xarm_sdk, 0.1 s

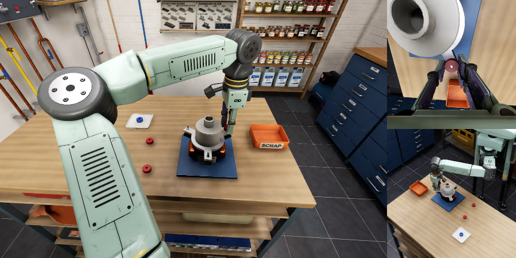R 653 -223 108, 0 0 -100, 99 -15 0, 26. Base. Camera 238 -17 474, 75 -16 -65, -21 -98 0
arm.set_servo_cartesian([652.8, -222.9, 108.2, 180.0, 0.3, 81.3])
arm.set_gripper_position(183)
base.move(0.0, 0.0, 0.0)

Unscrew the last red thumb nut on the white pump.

arm.set_servo_cartesian([652.7, -222.6, 107.1, 180.0, 0.3, 87.8])
arm.set_gripper_position(119)
